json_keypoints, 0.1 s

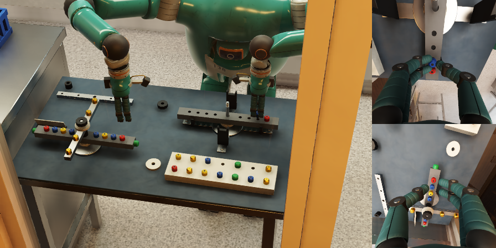R 547 -265 152, 0 1 -100, 98 22 0, 19, tips 0 -19 146, 12 17 147, -12 17 147. L 389 114 78, 2 0 -100, -100 1 -2, 6, tips 0 12 145, 12 -12 146, -12 -11 146. Base. Camera 1830 212 1303, -73 -17 -66, -19 98 -4
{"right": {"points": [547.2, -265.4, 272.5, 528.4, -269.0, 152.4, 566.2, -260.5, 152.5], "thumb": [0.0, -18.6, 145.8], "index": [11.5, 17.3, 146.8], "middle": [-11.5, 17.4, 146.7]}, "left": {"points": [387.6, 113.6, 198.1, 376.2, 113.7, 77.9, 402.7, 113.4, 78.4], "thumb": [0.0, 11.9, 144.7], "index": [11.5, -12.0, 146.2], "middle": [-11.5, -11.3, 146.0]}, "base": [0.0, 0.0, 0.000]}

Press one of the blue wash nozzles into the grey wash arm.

{"right": {"points": [547.2, -265.4, 272.4, 528.3, -269.1, 152.4, 566.4, -260.5, 152.5], "thumb": [0.0, -18.9, 145.9], "index": [11.5, 17.6, 147.0], "middle": [-11.5, 17.1, 147.1]}, "left": {"points": [386.9, 116.2, 195.1, 379.7, 115.0, 74.9, 399.7, 114.8, 75.4], "thumb": [0.0, 2.7, 140.7], "index": [11.5, -4.2, 143.4], "middle": [-11.5, -5.1, 143.7]}}
